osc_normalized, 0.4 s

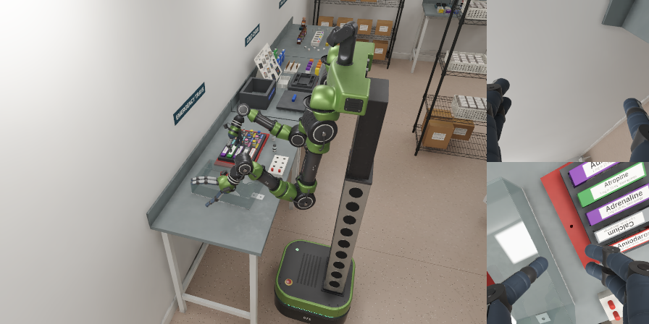R 585 -137 168, 7 -3 -100, -34 -94 0, 43, tips 0 -32 146, 12 28 147, -12 28 147. L 528 431 317, 86 40 -33, -31 -11 -94, 126, tips 0 75 145, 12 -74 147, -12 -74 147. Base. Camera -25 1451 1364, 26 -75 -61, -95 -32 -2

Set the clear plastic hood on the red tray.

[-0.074, 0.579, -0.039, 0.015, 0.059, 0.213, 0.50, 0.000, 0.020, -0.006, 0.000, -0.017, -0.003, 0.000, -0.021, -0.004, 0.000, 0.000, 0.000, 0.000, 0.000, 0.000, -1.00, 0.000, 0.000, 0.000, 0.000, 0.000, 0.000, 0.000, 0.000, 0.000, 0.000, 0.000, 0.000]
